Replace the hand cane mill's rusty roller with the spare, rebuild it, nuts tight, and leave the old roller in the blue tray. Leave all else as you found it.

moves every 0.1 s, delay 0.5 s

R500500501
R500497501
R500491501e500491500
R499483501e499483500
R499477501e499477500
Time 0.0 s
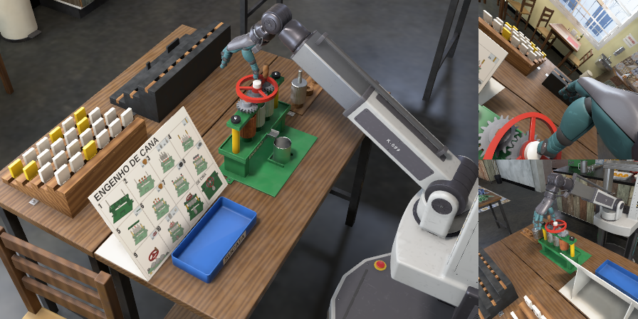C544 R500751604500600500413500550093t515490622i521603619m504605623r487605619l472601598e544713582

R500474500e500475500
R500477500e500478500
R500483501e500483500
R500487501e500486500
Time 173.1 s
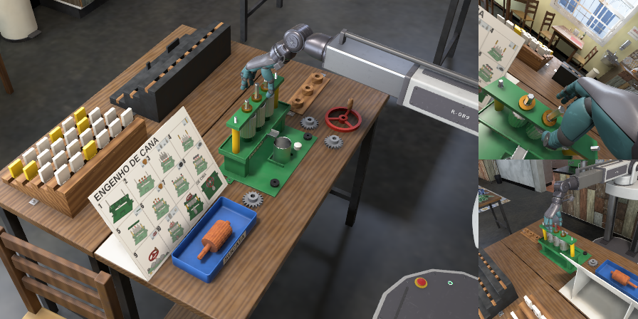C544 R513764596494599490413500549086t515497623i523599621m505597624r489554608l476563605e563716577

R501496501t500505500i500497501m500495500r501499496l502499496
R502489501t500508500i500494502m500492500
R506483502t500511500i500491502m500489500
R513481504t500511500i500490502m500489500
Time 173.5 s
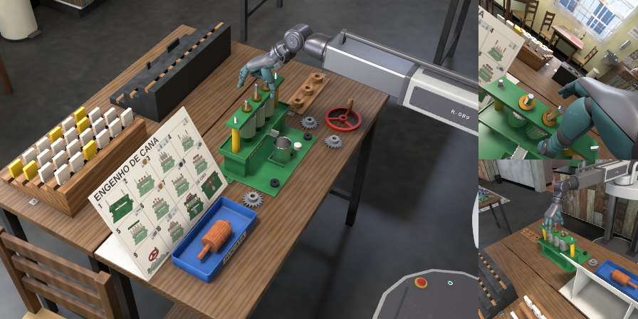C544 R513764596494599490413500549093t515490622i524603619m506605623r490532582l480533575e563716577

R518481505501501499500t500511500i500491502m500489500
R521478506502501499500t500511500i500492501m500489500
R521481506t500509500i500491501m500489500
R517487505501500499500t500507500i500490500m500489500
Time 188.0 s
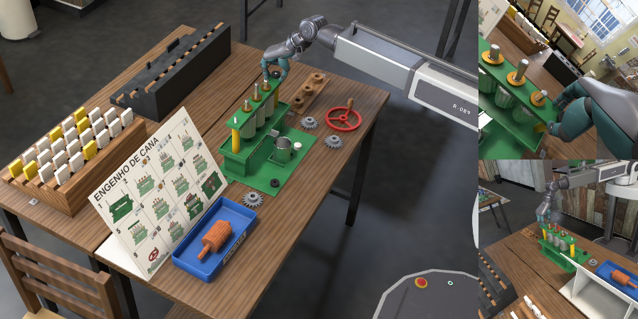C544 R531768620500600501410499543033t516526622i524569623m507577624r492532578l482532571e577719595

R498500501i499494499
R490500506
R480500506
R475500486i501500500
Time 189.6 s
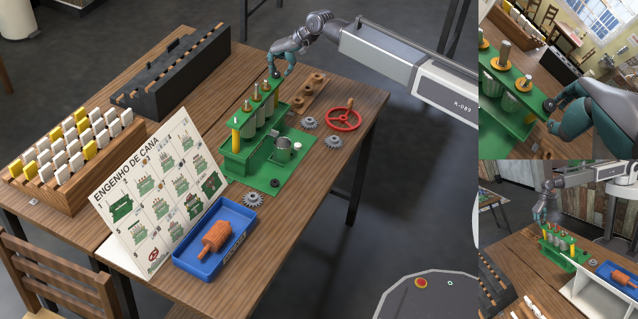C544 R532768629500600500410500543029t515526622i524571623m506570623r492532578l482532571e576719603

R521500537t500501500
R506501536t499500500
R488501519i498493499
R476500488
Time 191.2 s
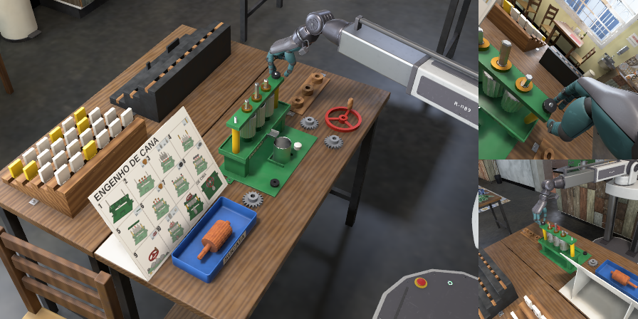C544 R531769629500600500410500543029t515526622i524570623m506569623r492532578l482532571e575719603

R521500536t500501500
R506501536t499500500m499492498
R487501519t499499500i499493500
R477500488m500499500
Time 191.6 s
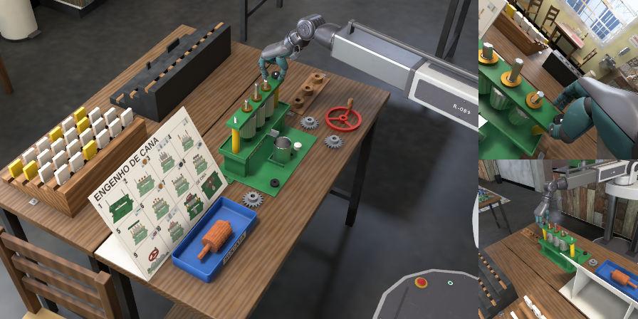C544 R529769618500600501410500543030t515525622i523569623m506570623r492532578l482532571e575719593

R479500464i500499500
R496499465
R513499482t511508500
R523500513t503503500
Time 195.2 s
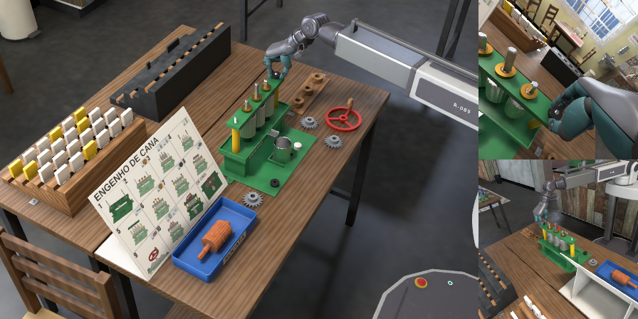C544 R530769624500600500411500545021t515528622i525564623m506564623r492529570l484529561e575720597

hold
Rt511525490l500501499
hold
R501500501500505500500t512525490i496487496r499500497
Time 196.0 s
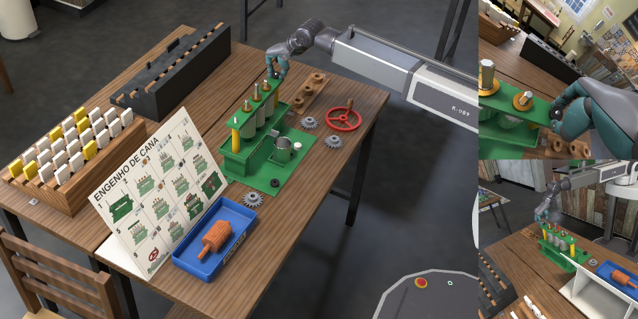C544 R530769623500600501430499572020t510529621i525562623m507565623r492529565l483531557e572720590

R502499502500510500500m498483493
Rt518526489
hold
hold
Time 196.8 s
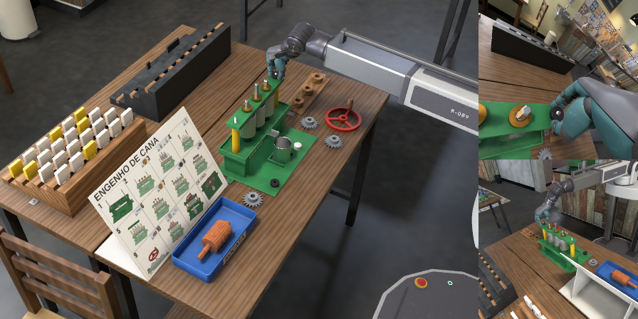C544 R529769623500600500458499591019t518530621i525561622m507566623r492528564l483531557e565720584

Rt492499499i500502500r500500499l500500501
R502498501t496499499m500501499l500500501
R501489501t498496499i499505499m500504499r500500501l501500501
R500479498t502493500i499509499m500507500r500501506l500500506
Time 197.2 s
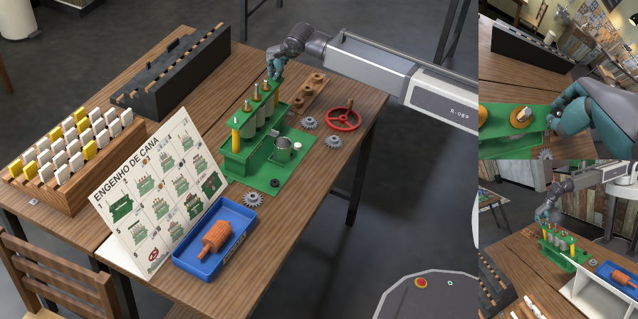C544 R529769623500600501458499591022t517528622i525562623m508568624r492528565l483531556e565720584

R500475489500497500500t504495501i498509499m499505500l500500509
R499477479500494500500t505497501i499505500l500501510
R499480471500493499500r499502507l500501505
R499485468500492499500t502500500r499502507l500502504
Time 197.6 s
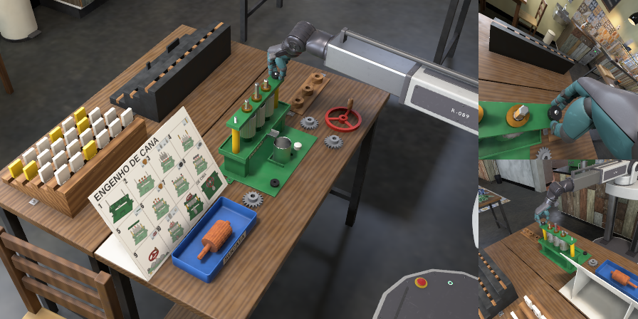C544 R530766623500600501459499591029t509525621i525567623m507571623r492528565l482531557e565718585

R499491471499493500500r500500504l501501502
R499496475499493500500t501501500r500501503l500501502
R499499472499492500500l500500503
R498500468500492500500l500500503
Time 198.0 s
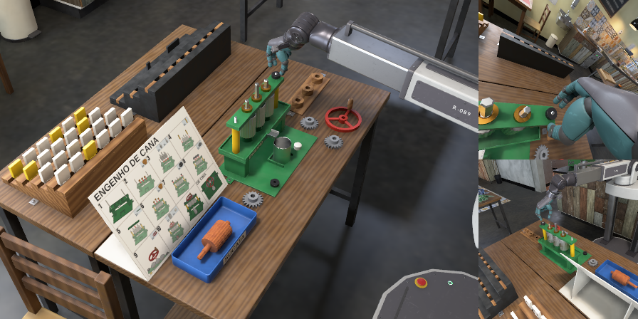C544 R530756613500600501451499587039t514520622i524574623m506574623r491530574l482532566e567709578

R498502471500493500500
R499504475499494500500
R499511470499493500500
R499519465500491500500
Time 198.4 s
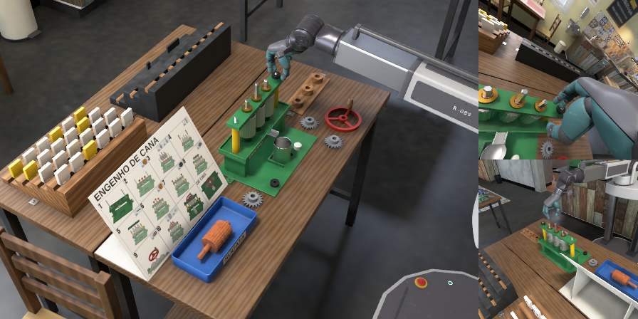C544 R529754600500600501441500581038t515521622i524574623m506574623r491531578l482532569e570707568

R499530465499491500500
R499538469499492500500
R499544473499493500500
R499547476499494500500
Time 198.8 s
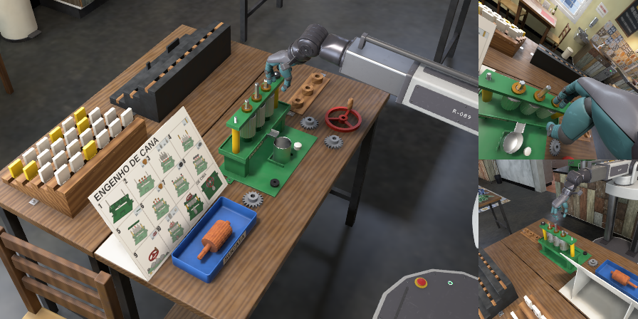C544 R529757588500600501434500575038t515521622i524574623m506574623r491532578l482532570e572709558

R499547477500494500500
R499546477500494501500
R499547477499494501500
R499547478499494500500
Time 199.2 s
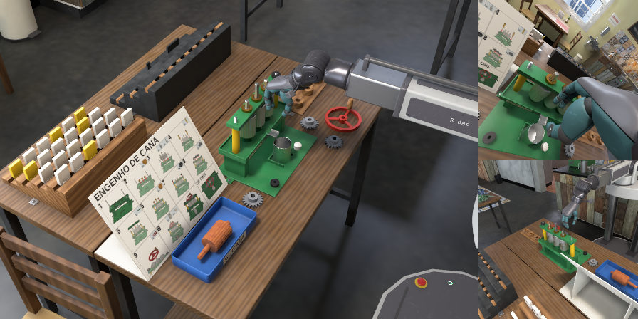C544 R528775573500600500424500565038t515521622i524574623m506574623r491532579l482532570e574723548

R499545479500495500500
R500541480500495500500
R500532484499496500500
R500522490499497500500
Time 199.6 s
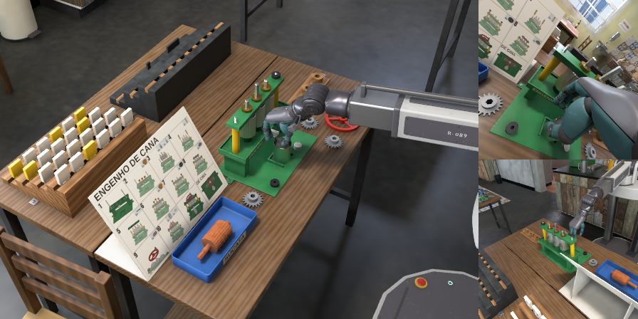C544 R528796562500600500419500558038t515521622i524574623m506574623r491532579l482532570e576740541

R499511496
hold
R500499501
hold
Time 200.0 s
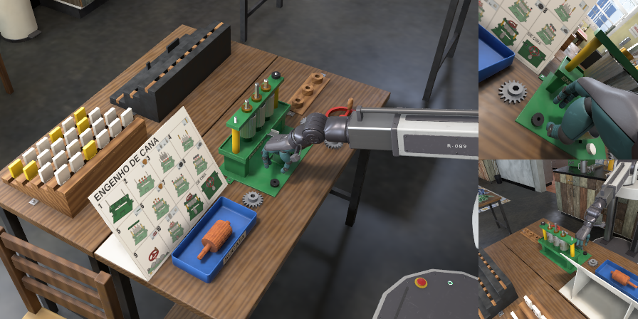C544 R528811555500600500415500553038t515521622i524574623m506574623r491532579l482532570e576755535

hold
hold
R500510501
R501520502
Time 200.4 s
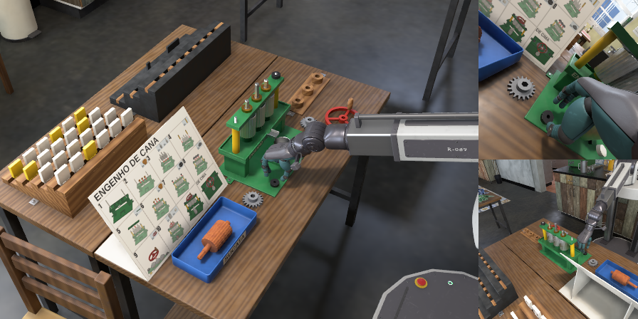C544 R528814553500600500414500552038t515521622i524574623m506574623r491532579l482532570e576757534

R501520502500501500500
R500516501
R500509500500500500500
hold
R500500501
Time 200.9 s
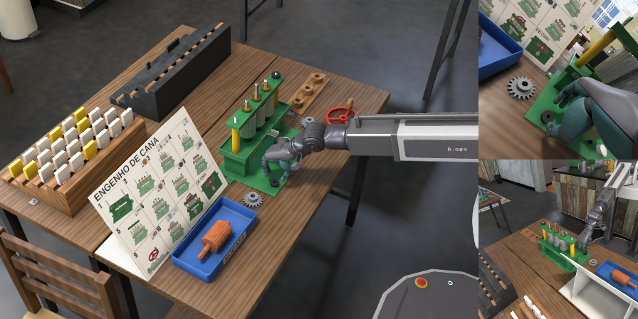C544 R528817553500600500414500552038t515521622i524574623m506574623r491532579l482532570e576761535

hold
Rt500501500m500499500
Rt500504500i500497500m500495500
hold
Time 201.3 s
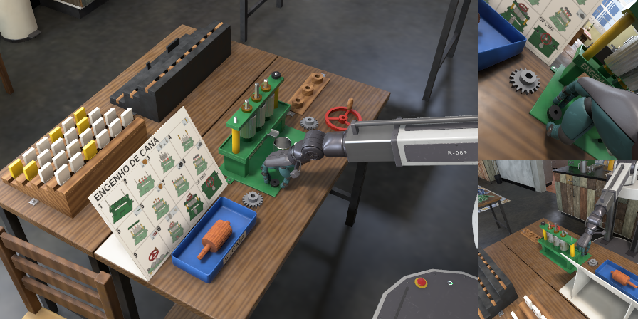C544 R528823554500600500415500552038t515521622i524574623m506574623r491532579l482532570e576764534

Rt500504500i500497500m500495500
Rt500503500i500497500m500495500
Rt500503500i500497500m500495500
Rt500503500m500495500
Rt500504500i500497500m500495500
Rt500499500m500501500
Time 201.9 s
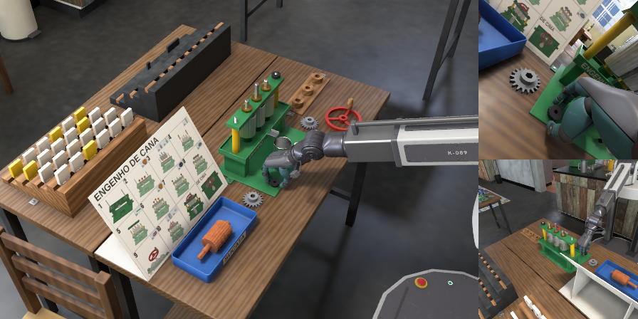C544 R528823554500600500415500552031t515525622i524571623m506570623r491532579l482532570e576764535

Ri500497500m500501500
Rt500503499i500501500m500497499
Rt501509498i499499500m500494499r500499497l501500499
Rt501510498r500499496l501499496
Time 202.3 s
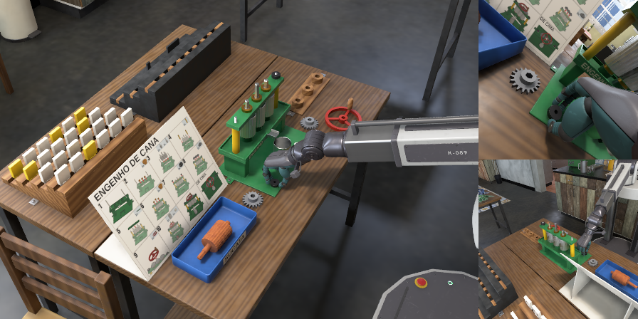C544 R528823554500600500415500552025t515527622i524568623m506565623r491532579l482532570e576764535

Rt501507499m500496499r500499496l502499496
Rt500507498i500497499m500495498r500499496l502499496
Rt500508498i500496499m500494498r500499496l501499496
Rt500509497m500494497r500499496l501499496
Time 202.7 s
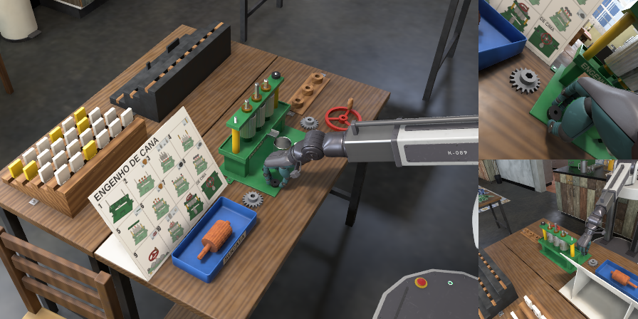C544 R528823554500600500415500552024t515527622i524568623m506564623r491532578l482532570e576764535

R500499501t500510497r500499496l501499496
R500494501r500499496l501500496
R500488501m499493498r500499496
R500486500i499496499r500499496
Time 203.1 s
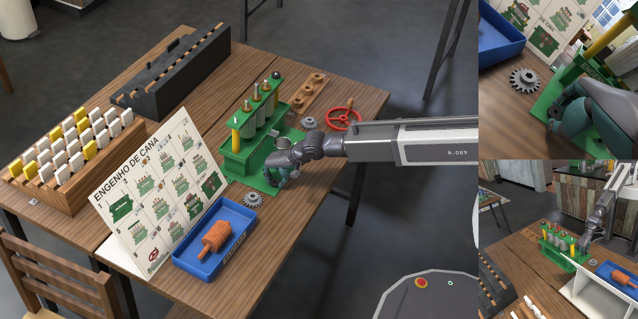C544 R528823554500600500415500552023t515528622i524567623m506564623r491530574l483531565e576764535

R500487500t501511497r500500496l500501498
R499492501r500500496
Rr500500496
R500500501m500493497r500500496
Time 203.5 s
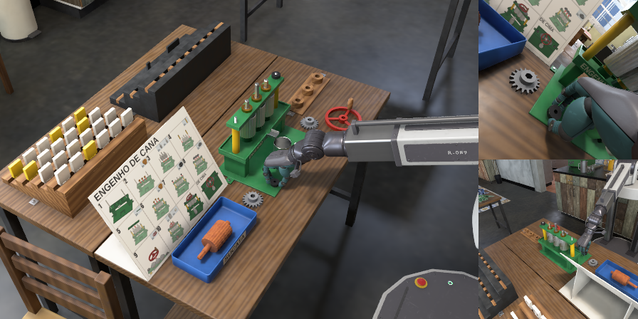C544 R528821554500600500415500552022t515528622i524567623m507564623r492529570l484530560e576762535

Ri500495499
Rt500512496
hold
Rm500493497
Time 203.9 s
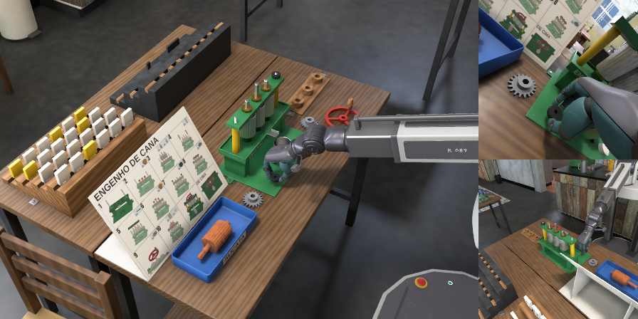C544 R528816554500600500415500552022t515529622i523567622m506564623r492529566l483531557e576759534

Rm500492497
R499498501
R497489502500499500500t500513496
R494477504500498500500
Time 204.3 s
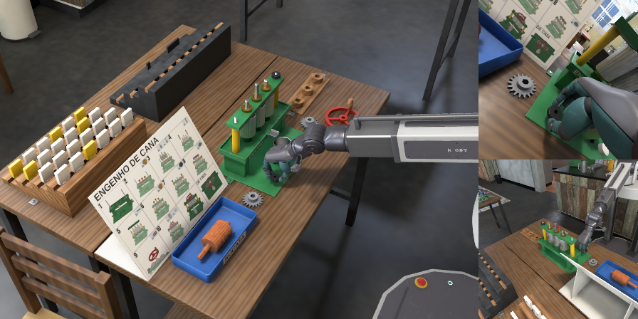C544 R528816553500600500415500552022t515529622i524567622m506564623r492529564l483531557e576759534

R491463506500496500500
R488454507500495500500
R487449507500495500500
R487448508500495500500
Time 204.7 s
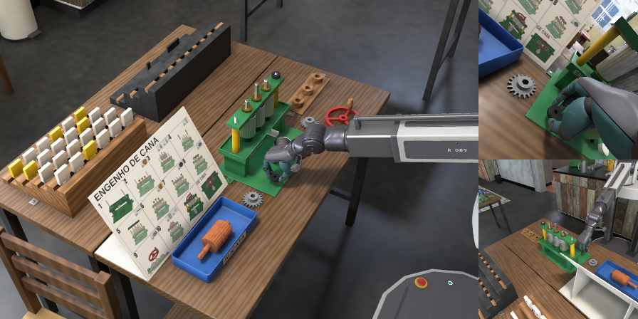C544 R528816554500600500415500552022t515529622i524567622m506564623r492529564l483531557e576757535

R487447508500495500500
R487447508500495500500
R487449507499495500500
R487452507499495500500
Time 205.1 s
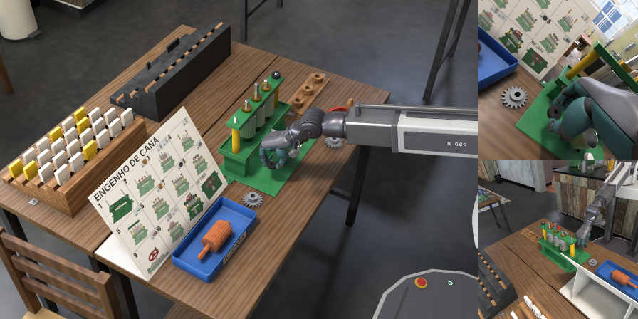C544 R523798556500600500412500547022t515529622i524567622m506564623r492529564l483531557e572741538

R484461509500494500500
R480473511500492500500
R471487516500488501500
R464499520500486501500
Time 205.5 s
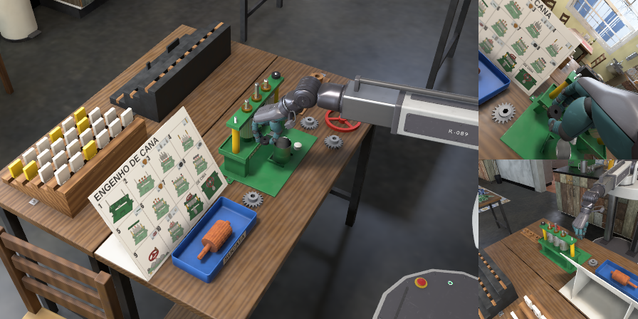C544 R518775559500600500408500540022t515529622i524567622m506564623r492529564l483531557e567722543

R467504518500487500500
R476505513500491500500t502513496
R489503506499496501500
R497501502
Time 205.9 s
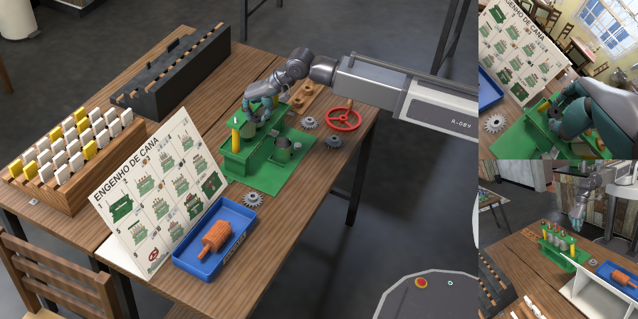C544 R508760564500600500404500526022t515529622i524567622m506564623r492529564l483531557e558712550

hold
hold
hold
R501505501501500500500
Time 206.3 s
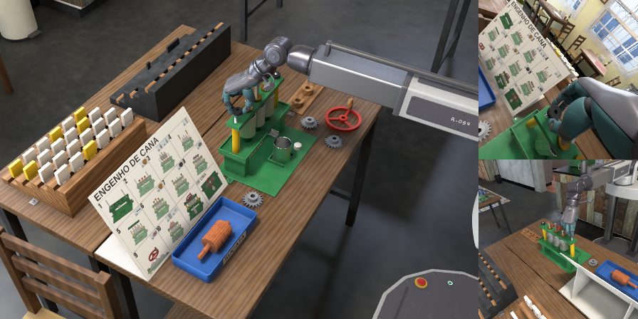C544 R497761569501600500401501513022t515529622i524567622m506564623r492529564l483531557e548713559

R501509500
R500511500
R500510501
R500510501
R500511501
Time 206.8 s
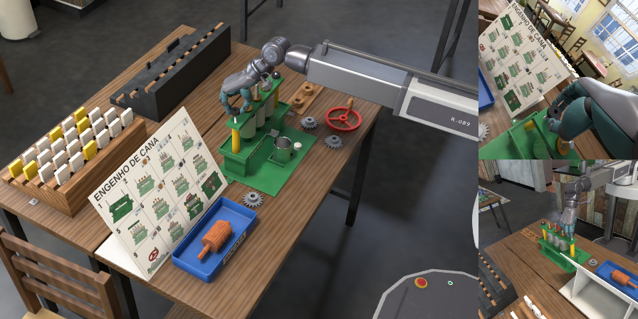C544 R497761569500600500401500513022t516529622i524567622m506564623r492529564l483531557e548714559

R500506500
Rt500512497
R499501500
hold
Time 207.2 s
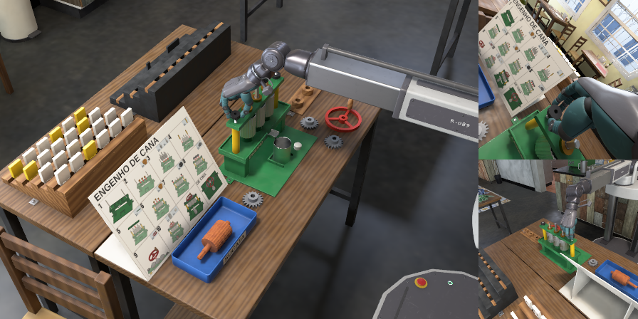C544 R497766569500600501401500513022t516529622i524567622m506564623r492529564l483531557e548717559

Rt500510498i499497500m500494498r500500499
R500500500t500504499i500499500m500498499l501500500
Rt500500499i500501500m500501500r499500500l500500499
Rt500499500r499500500l500500501
Ri500501500m500501500r500500499l500500501
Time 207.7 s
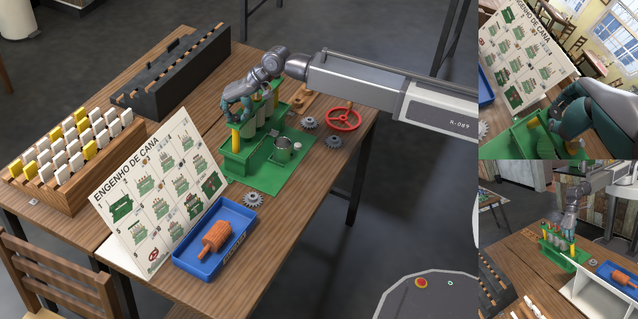C544 R497768569500600501401500513022t515528622i524567623m506563623r492529564l483531557e548719559

Rt500499500i500501500m500501500r501500500
R500499502m500501500
R501498507
R501498513i500499500
R495499515i500498500
R490500510i500499500m500501500r499500502l500500502
R490500485m500504500r499500505l499501505
R495500462i500501500m500503500r499502509l500500506
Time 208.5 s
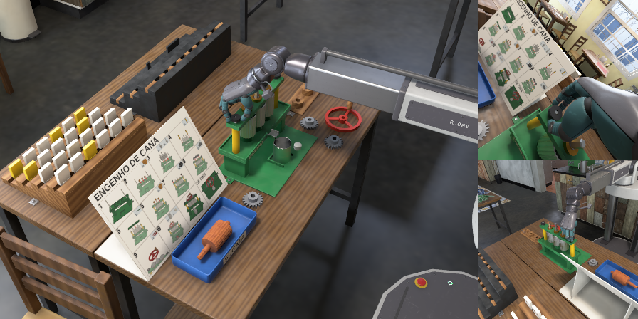C544 R497768569500600500401500513027t515526622i524568623m506566623r493529565l483531557e548718560

R508500466t506502500
R518500487500500500500t510509500r500501505l500500506
R518500521t503503500i500501501r500501503l500501506
R509500542r500501503l500501506
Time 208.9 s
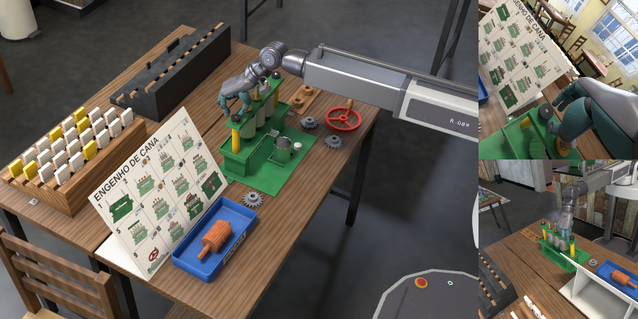C544 R494768571500600501401500513029t509524622i524567623m506567623r492529567l482531559e545718561

R494501535t499500500i500501500l500501502
R482501513i498493499m499496499l500500502
R482500481i499498499m500499499
R492500460l500500502
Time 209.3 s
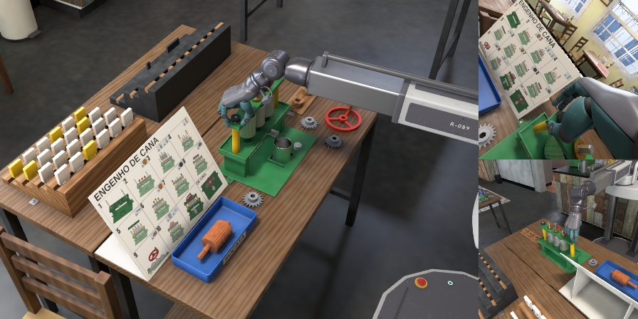C544 R499767564500600501401500512030t516526622i524568623m507573624r492530575l482531565e550718556

R507500466t505502500
R518500488t510509499m500501500
R518500521t503503499
R509500542t500501500
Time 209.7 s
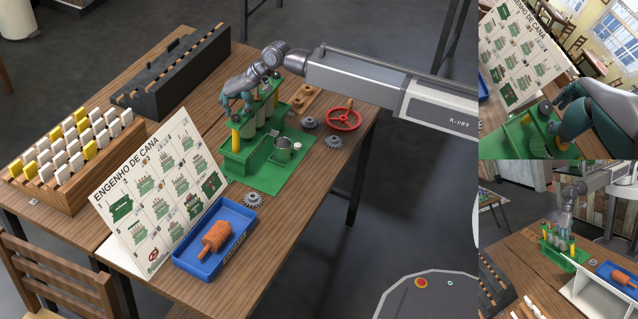C544 R494768571500600501401500512030t510524622i524569623m506569623r492531577l482532569e545718561

R494501536m499492499
R482501513
R482500481m500499500
R491500460r499500500
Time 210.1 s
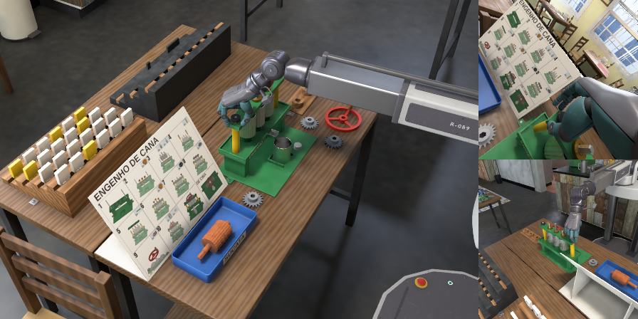C544 R499768566500600501401500512032t516526622i524569623m507577624r492531578l482532570e550718556

R507499466t505502500
R518500488t510509499
R518500521t503503499
R509500542t500501500r501500500
